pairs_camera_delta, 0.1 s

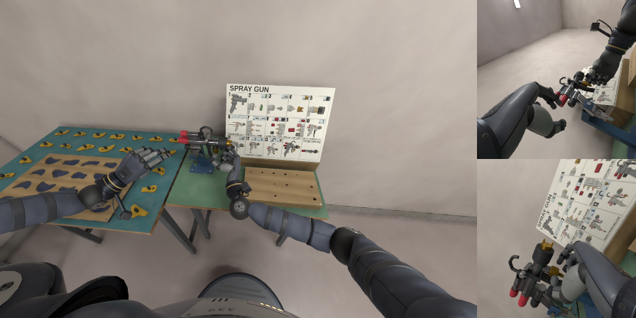R -81 -31 587, -78 -61 14, 58 -60 55, 15, tips 17 26 106, 18 68 108, 7 44 74, -10 40 66, -21 39 60. L -261 -7 551, 49 -44 75, -62 44 65, 30, tips 15 -25 125, 24 -70 125, 6 -69 126, -10 -40 66, -21 -40 59. Base. Camera 1393, 0 -67 -74

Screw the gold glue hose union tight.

R: position x=-8 y=-4 z=+2 rotation rx=+0.0 ry=-0.1 rz=+0.0 grip=+1 thumb thumb_x=+0 thumb_y=-1 thumb_z=+0 index index_x=+0 index_y=+0 index_z=+0 middle middle_x=+0 middle_y=+0 middle_z=-1 ring ring_x=+0 ring_y=+0 ring_z=+0 little little_x=+0 little_y=+0 little_z=+0 | L: position x=+0 y=+0 z=+0 grip=-1 thumb thumb_x=+0 thumb_y=+0 thumb_z=+0 middle middle_x=+0 middle_y=+0 middle_z=+0 ring ring_x=+0 ring_y=+0 ring_z=+0 little little_x=+0 little_y=+0 little_z=+0
